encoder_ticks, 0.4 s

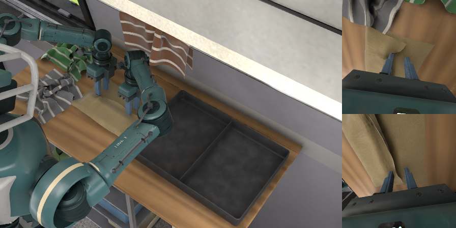R joints 96 8 -107 64 111 -84 -36, 507 -23 29, -19 0 -98, 98 -2 -19, 29. L joints 102 22 -115 75 114 -80 -44, 509 121 32, -18 0 -98, 98 -1 -18, 29. Torso joints 320. Base. Camera -255 -763 1290, 51 38 -78, 60 -80 0
3139,2136,831,2781,3312,1087,1640,29,3207,2293,737,2903,3351,1136,1551,29,320,0,0,2048

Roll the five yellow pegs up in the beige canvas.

3165,2163,831,2857,3279,1124,1688,30,3236,2318,736,2970,3315,1171,1595,30,320,0,0,2048
